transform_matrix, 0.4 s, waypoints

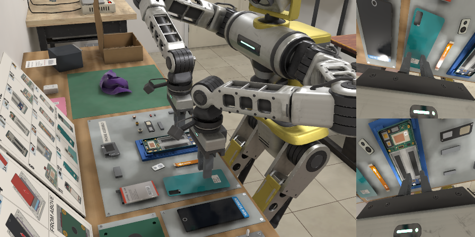R 339 29 46, 0 0 -100, -13 -99 0, 22. L 359 233 50, 0 0 -100, -9 -100 0, 23. Base. Camera 694 853 596, -34 -80 -50, -92 39 0
right matrix: 0.992 -0.130 0.003 0.339 -0.130 -0.992 0.000 0.029 0.003 -0.001 -1.000 0.046; gripper: 0.022
left matrix: 0.996 -0.090 -0.001 0.359 -0.090 -0.996 -0.002 0.233 -0.001 0.002 -1.000 0.050; gripper: 0.023
base: 0.000 0.000 0.000

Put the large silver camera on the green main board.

right matrix: 0.977 -0.213 0.001 0.431 -0.213 -0.977 0.004 -0.065 0.000 -0.004 -1.000 0.041
left matrix: 0.996 -0.089 -0.002 0.359 -0.089 -0.996 -0.003 0.233 -0.001 0.003 -1.000 0.050
